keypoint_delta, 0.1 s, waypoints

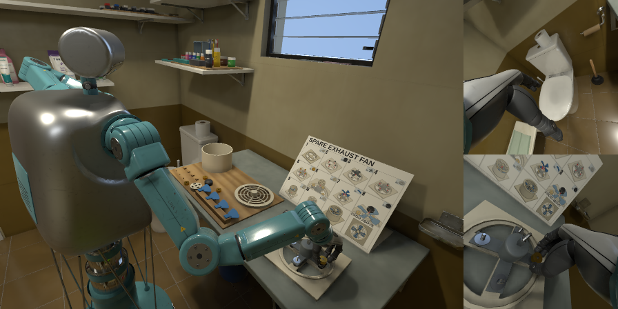R 302 580 519, 0 100 -1, 92 1 40, 23, tips 15 28 124, 23 65 125, 6 65 125. L -540 470 1222, 0 100 0, -28 0 -96, 96, tips 15 12 123, 21 -106 124, 4 -106 125. Base. Camera 627, 2 42 91, 100 -4 0

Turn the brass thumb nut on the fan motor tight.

R501500499508499484492499521t500500500i500500500m500500500 L500500500500499500501500499 B500500500
